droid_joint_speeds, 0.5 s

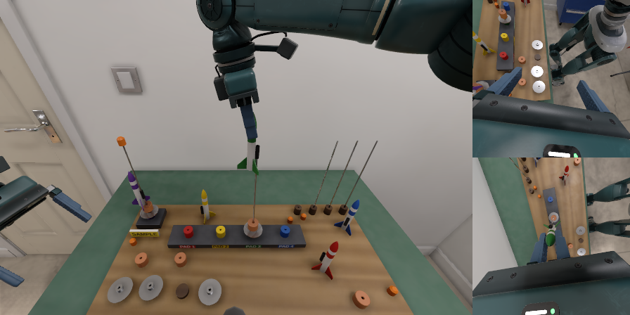R joints 123 6 -104 70 117 -105 -31, 471 -34 399, 1 -23 -97, -100 -2 0, 17. L joints 96 92 -96 111 135 -88 92, 310 321 258, -19 -68 -70, -96 26 1, 110. Torso joints 412. Base. Head 0 35. Camera 117 -1 577, 82 -1 -57, -1 -100 0

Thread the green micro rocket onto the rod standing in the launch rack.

[-0.07, 0.04, -0.09, 0.16, -0.03, 0.17, 0.07, 0.86, 0.00, 0.00, 0.00, 0.00, 0.00, 0.00, 0.00, 0.00, 0.000, 0.000, 0.000, 0.000, 0.00, 0.00]
